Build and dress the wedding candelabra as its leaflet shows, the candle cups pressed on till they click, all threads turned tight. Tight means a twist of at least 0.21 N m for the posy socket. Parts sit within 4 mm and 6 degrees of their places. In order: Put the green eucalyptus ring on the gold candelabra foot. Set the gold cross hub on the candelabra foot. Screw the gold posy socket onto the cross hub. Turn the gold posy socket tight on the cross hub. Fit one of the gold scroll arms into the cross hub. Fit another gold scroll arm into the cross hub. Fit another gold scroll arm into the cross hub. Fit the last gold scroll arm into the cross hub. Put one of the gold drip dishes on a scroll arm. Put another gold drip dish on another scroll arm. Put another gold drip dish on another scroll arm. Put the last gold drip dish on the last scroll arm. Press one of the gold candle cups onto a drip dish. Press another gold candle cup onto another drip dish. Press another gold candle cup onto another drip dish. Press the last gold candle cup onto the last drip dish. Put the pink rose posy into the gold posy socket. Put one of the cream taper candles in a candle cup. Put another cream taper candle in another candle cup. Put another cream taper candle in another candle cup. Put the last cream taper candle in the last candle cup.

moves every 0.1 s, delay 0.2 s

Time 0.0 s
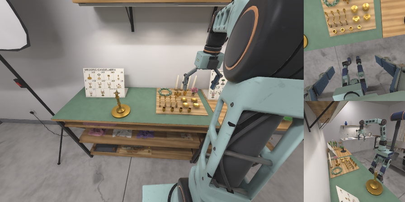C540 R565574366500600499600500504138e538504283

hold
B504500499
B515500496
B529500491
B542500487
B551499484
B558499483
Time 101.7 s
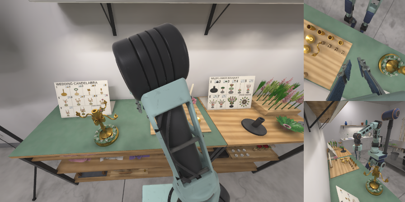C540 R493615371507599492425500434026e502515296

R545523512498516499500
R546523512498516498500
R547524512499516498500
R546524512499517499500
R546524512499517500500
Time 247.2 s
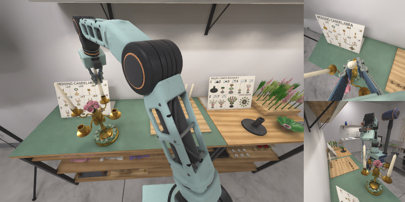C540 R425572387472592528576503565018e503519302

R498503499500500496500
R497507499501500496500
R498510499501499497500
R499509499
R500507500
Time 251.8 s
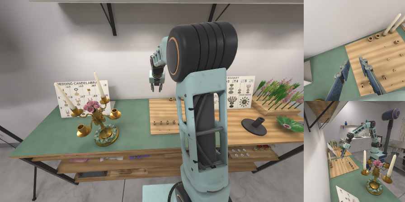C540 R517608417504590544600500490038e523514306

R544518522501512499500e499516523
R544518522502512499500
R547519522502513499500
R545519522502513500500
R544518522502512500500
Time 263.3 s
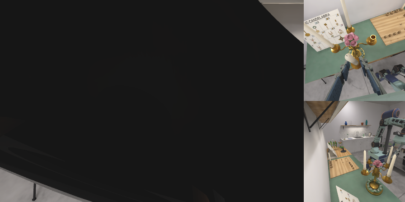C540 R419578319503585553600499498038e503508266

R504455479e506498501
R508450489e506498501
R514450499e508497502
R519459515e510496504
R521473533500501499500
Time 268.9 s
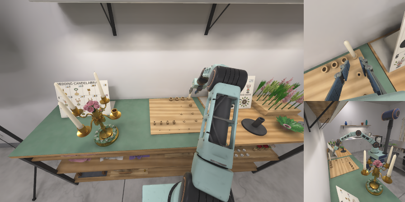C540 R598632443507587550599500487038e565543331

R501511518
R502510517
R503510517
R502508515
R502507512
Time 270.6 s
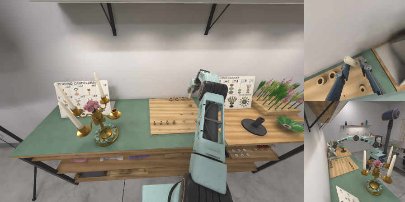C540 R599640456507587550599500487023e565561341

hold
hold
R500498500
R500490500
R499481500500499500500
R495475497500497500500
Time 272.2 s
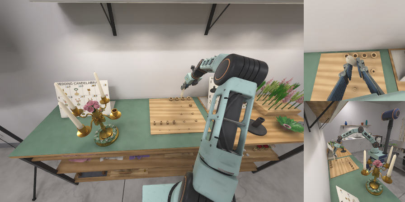C540 R565615433482586548593498537018e563527317

R457482470499480501500
R457482470499481501500
R457482470500481501500
R456481469500480501500
R456481470500480500500
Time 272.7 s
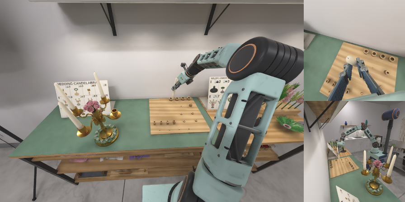C540 R542605416466586539574498567018e561518306

R457482471499481500500
R456481469499480501500
R456481469500480501500
R457481470500481501500
R456481470500481501500
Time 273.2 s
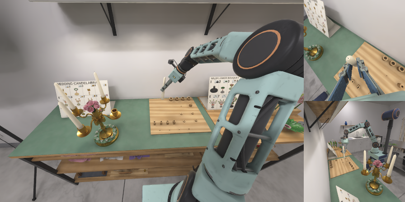C540 R518595400454585525545498589018e556512298

R458482470500481501500
R458482470500481501500
R457481470499481501500
R456481469500480500500
R457481469500480500500
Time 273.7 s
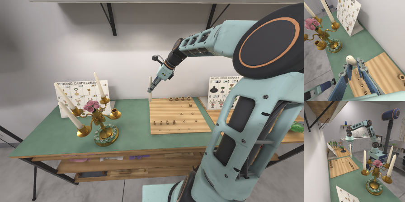C540 R497586385448585510514498599018e550509294

R456481469500481501500
R457482470499482501500
R458484469499481501500
R459485470500481501500
R461487472500482501500
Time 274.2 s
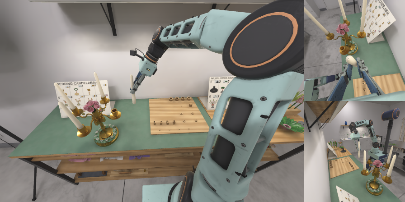C540 R473575368448585490478498598018e545509295

R465490475500484501500
R473496481500488501500
R483501488500493501500
R492503494
R498503498499499500500
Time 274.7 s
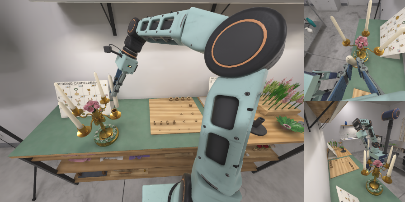C540 R454571354453585476451497587018e540511301

R500502499
R500501500500500500500
hold
hold
R499503499502500500500
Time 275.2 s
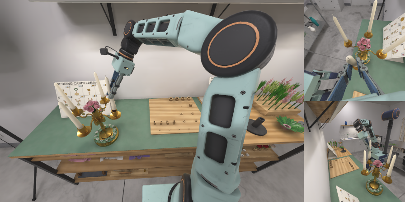C540 R454572354453584475450498586018e540511302

R497506498503500499500
R497508497
R498510498501500499500
R500509500501500500500
R500506500
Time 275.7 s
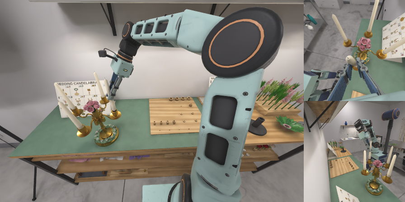C540 R453574353454586477450496586018e540511300

R500503500
hold
hold
hold
R499506500
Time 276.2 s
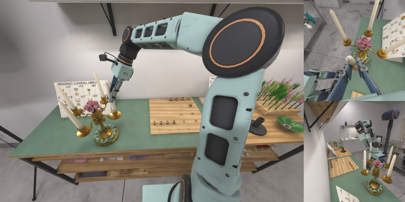C540 R453577353454586478450495586018e540511300

R499511500
R500512500
R500510500
R500506500
hold
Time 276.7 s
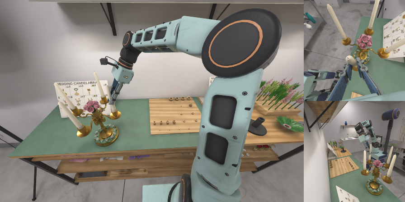C540 R452581353454586478450495586018e540511301

hold
R499503500500500500540
R499503500500500500540
R499503500500500500540
R500500500500500500540
R501499500500500500540
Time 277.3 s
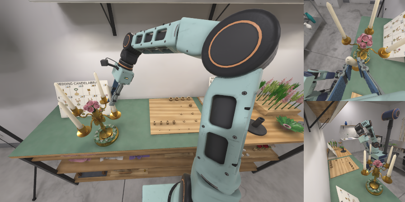C540 R452582353454586478449495586038e540511301

R500499501500500500540
R500500501500500500540
R500500500500500500540
R500500500500500500540
R500500500500500500530
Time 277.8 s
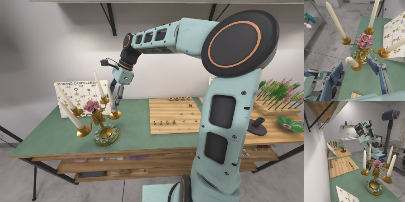C540 R452582353454586477449495586102e540511301

hold
hold
R503498501
R508494505
R516491509
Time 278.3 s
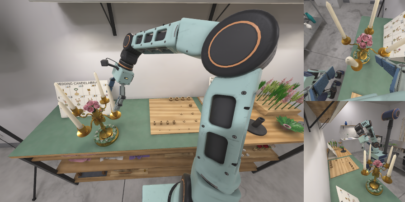C540 R453582353454586477449495586138e540511301

R525489513
R534493515
R541500515
R541507512
R537510509
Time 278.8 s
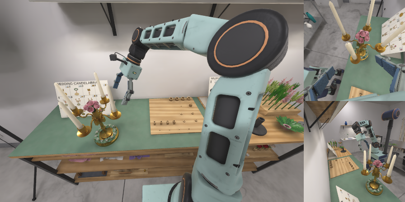C540 R468578360453586478450495586138e545511300

R530509507
R521506504
R512504502
hold
hold
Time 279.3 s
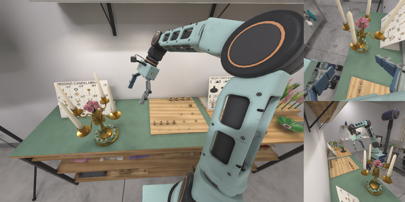C540 R482582363453585477449495586138e550511299

hold
hold
hold
hold
hold
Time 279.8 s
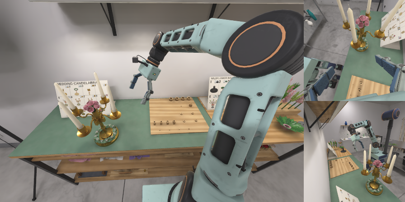C540 R482582363453586477449495586138e550511299

hold
hold
hold
hold
hold
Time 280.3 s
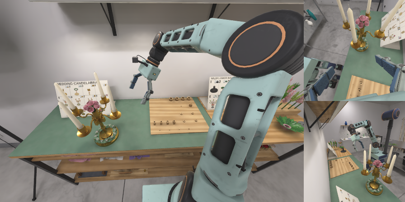C540 R482582363453586477449495586138e550511299

done
